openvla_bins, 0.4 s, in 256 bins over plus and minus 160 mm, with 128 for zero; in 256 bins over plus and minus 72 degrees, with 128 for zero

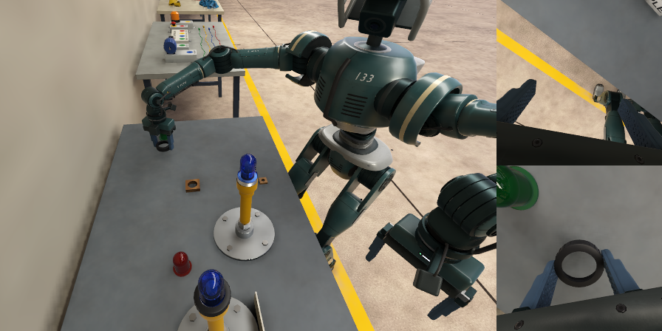R -342 -83 1034, -4 74 67, 97 20 -16, 58. L 271 204 452, -4 75 66, -57 -56 60, 110. Base. Camera 684, 4 -75 -66

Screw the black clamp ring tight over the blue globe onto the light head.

169 114 58 130 92 96 112 128 128 128 128 128 128 255 128 128 128
